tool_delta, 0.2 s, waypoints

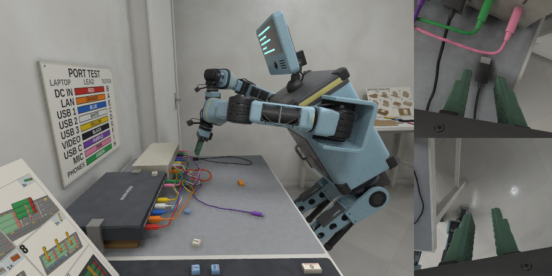R 23 191 1309, -3 100 -1, -33 0 94, 23. L -59 354 1111, -34 94 -6, -14 1 99, 30. Base. Camera 398, -1 25 97, 100 3 0

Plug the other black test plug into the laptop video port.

R500500499 L499500523499500499500 B500500500
